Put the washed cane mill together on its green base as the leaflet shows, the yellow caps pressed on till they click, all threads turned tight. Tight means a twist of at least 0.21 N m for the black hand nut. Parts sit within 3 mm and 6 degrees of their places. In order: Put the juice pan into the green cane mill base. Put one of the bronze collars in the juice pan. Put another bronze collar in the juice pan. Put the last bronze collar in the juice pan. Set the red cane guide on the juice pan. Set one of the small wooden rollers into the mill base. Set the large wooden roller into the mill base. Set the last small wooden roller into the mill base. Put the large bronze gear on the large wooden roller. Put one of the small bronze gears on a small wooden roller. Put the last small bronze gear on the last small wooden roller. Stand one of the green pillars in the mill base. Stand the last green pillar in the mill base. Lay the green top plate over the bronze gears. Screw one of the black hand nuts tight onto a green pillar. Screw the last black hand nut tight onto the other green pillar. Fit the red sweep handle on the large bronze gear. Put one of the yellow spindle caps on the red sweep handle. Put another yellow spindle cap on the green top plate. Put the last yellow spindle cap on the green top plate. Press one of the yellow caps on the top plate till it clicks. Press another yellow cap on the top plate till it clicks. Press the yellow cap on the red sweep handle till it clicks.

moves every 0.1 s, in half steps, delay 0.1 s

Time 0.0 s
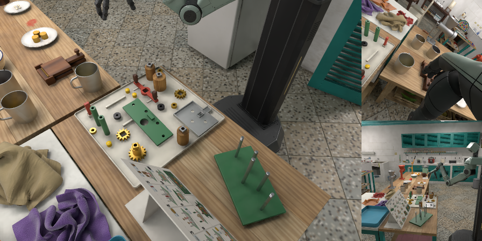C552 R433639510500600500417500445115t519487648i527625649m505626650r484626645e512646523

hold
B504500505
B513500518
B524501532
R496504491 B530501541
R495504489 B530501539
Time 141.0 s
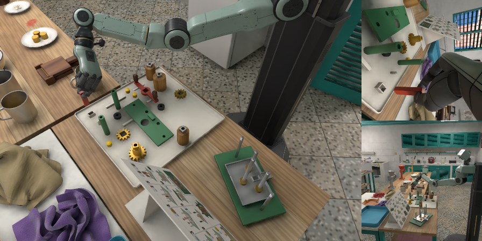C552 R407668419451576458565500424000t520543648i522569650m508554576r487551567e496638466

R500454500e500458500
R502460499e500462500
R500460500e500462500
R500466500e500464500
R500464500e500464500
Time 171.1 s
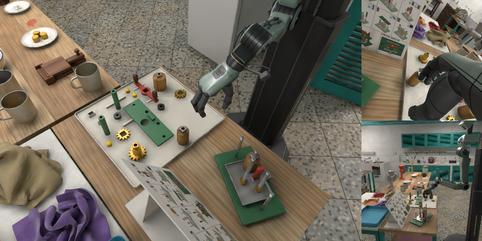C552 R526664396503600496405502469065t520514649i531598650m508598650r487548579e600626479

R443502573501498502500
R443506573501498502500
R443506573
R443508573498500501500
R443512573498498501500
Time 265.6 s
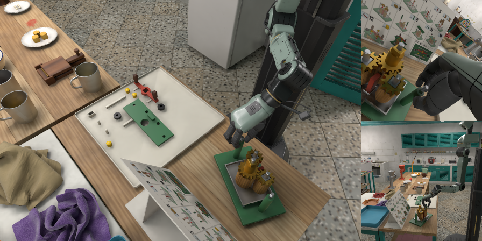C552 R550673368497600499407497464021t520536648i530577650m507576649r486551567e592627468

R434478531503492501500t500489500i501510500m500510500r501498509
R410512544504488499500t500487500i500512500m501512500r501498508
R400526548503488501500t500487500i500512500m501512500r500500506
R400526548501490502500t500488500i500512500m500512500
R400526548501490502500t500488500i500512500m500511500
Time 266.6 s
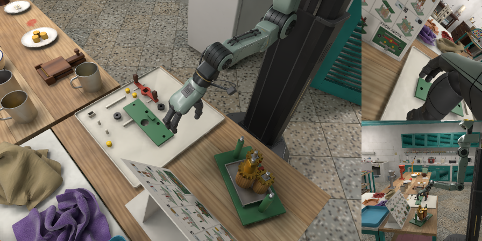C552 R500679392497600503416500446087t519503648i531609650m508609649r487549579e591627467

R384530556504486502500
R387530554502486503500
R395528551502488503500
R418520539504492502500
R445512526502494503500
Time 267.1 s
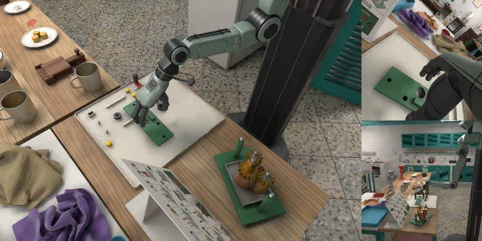C552 R471687407496600505423500436094t519499648i531612650m508613649r487549579e574625460

R473508513
hold
hold
hold
hold
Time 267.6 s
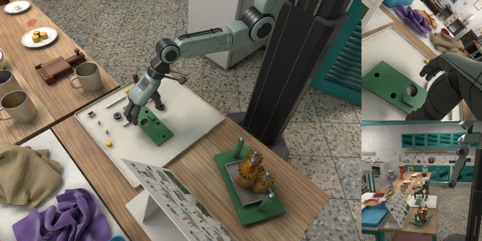C552 R465688409495600506424500434094t519499648i531612650m508613649r487549579e568624459

R500500500
R502508499
R504524495499500498500
R505536492
R501540494
R499536498500498500500
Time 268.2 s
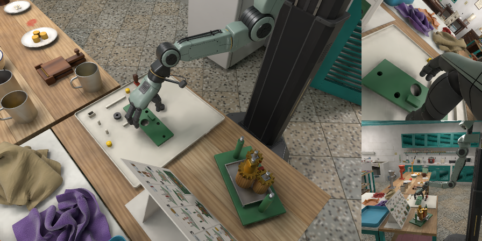C552 R466693408495600506424500434094t519499648i531612650m508613649r487549579e568624459

R500524500
R500512500
hold
R500500500
Rt500504500i500498500m500498500
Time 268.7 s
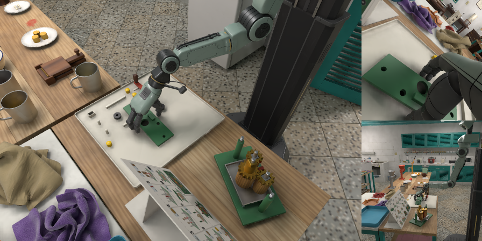C552 R466699408495600506425500434094t519499648i531612650m508613649r487549579e566623459

Rt500507500i500494500m500495500
Rt500507500m500494500
Rt500507500i500494500m500495500
Rt500506500i500494500m500495500
Rt500506500i500494500m500495500
R500500500t500500501i500499500m500495500
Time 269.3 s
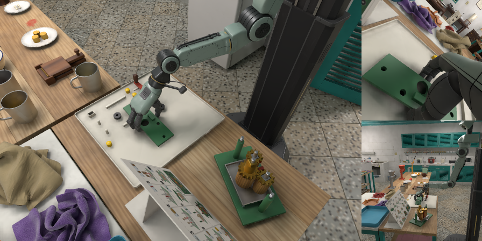C552 R466699408495600506425500434079t520507648i531605650m508606649r487549579e566623459

Rt500505500i500497500m500498500
Rt501518499i499492500m500493499r500500498
Rt502531497i499486500m500488499r500500496
Rt502535496i499483500m500485498
Rt502535495i499481499m499483497r500500497
Rr500500497
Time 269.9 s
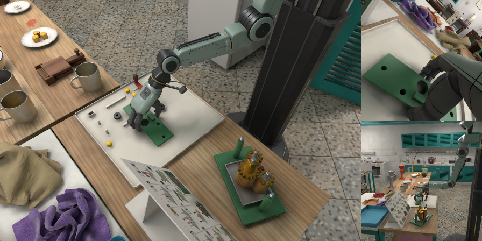C552 R466699408495600505425500434074t520510649i531603650m508603650r487549575e567623459

Rr500500497
Rr500501497
R500498500r500501497
R500472500
R503442498r500501497
R521422481500504500500
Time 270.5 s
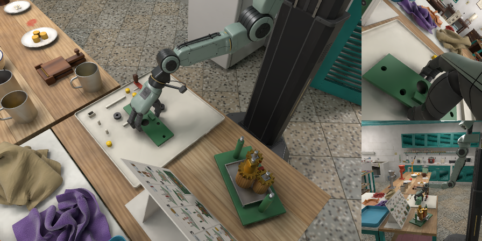C552 R466697408496600506425501434074t520510649i531603650m508603650r487550571e567623459

R546416465499508498500
R567422452499510498500r500501498
R576434444499510498500
R581442440499510498500
R581444440499510498500
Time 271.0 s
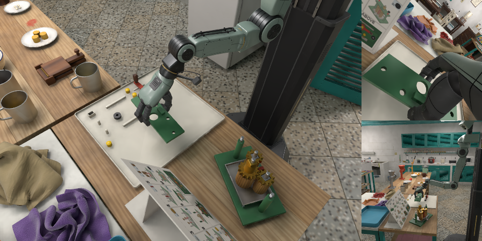C552 R479678398496600505421500439074t520510649i531603650m508603650r487551568e577626460

R581444440497512499500
R582446442497512499500
R583450441498510497500
R584454438498510497500
R585458436498512497500
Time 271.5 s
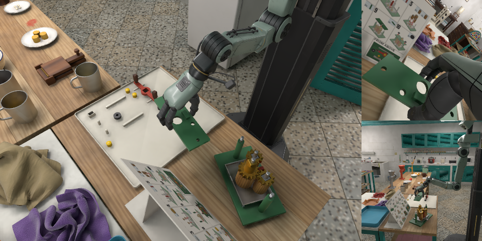C552 R502664382497600504415500448074t520510649i531603650m508603650r487551567e585626460

R586462434498512497500
R589468435498512497500
R591474434499512498500
R591478434499512498500
R591482434498512497500
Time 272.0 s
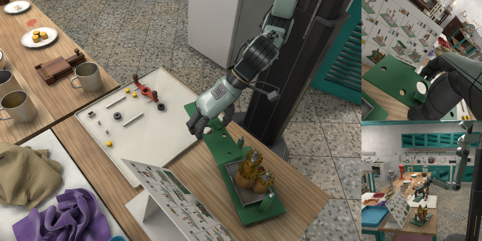C552 R526655365499600503409500459074t520510649i531603650m508603650r487551567e586626454

R591484434498512497500
R589488435498512497500
R583498441497510499500
R573512448497508499500
R544526469499506498500
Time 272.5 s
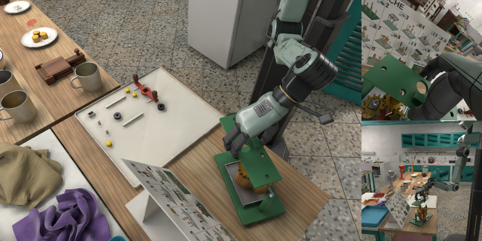C552 R550653347499600501405500470074t520510649i531603650m508603650r487551567e589623441

R515536490
R499526503
R498508504t501534495m500484498
hold
R500496500
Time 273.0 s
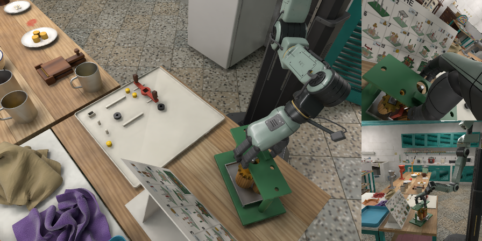C552 R556660343500600500404500473074t520510649i531603650m508603650r487551567e591623439

hold
hold
R498498501
R499502503
R499506503498502501500
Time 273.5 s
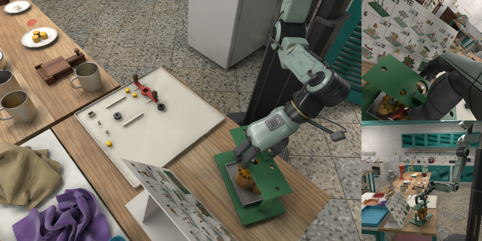C552 R556660343500600500404500472074t519510649i531603650m508604650r487551567e590623439

R500508500
R500508500
R500508500
R501508502
R501506502
